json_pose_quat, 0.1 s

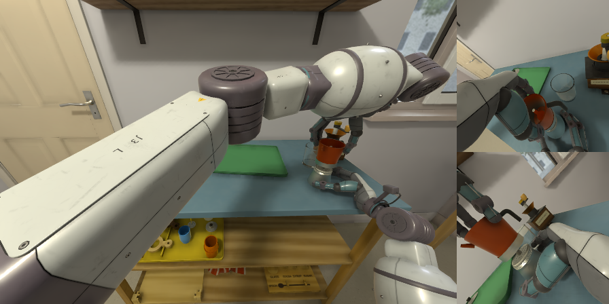R 838 -217 920, 49 85 -20, 87 -50 1, 94, tips 21 0 153, 34 115 155, 9 115 154. L 839 -210 1062, 0 0 -100, -56 -83 0, 73, tips 22 -12 153, 34 -105 154, 9 -104 154. Camera 254 23 1303, 85 22 -47, 25 -97 0
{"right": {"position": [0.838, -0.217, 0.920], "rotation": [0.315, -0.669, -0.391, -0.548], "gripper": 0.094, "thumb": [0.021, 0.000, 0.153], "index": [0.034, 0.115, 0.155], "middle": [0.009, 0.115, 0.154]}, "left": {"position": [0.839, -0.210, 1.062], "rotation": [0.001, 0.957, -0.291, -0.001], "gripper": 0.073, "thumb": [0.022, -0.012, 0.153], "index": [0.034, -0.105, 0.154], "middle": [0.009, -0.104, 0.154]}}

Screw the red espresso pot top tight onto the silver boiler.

{"right": {"position": [0.837, -0.218, 0.920], "thumb": [0.021, 0.001, 0.153], "index": [0.034, 0.114, 0.155]}, "left": {"position": [0.838, -0.210, 1.057], "rotation": [0.001, 0.956, -0.292, 0.000], "gripper": 0.057, "thumb": [0.023, -0.032, 0.151], "index": [0.033, -0.095, 0.154], "middle": [0.009, -0.094, 0.153]}}
